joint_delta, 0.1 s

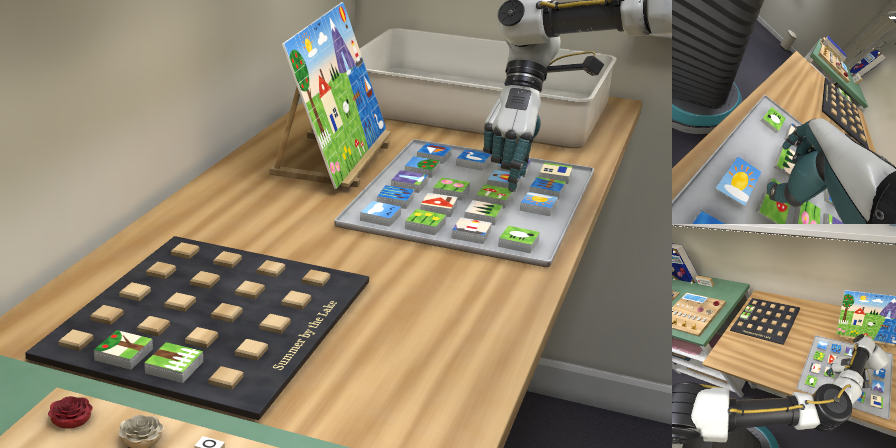R joints -3 71 57 112 -85 -106, 259 -615 69, 0 1 -100, 38 92 0, 35, tips 15 12 124, 15 82 125, 6 43 74, -10 40 66, -21 39 59. Torso joints 399. Base. Camera 610 922 686, -4 -91 -42, -100 3 3

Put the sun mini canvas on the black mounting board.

R503498501495499503501t500501500i500500500m500500500r500500500l499500500 B488491480
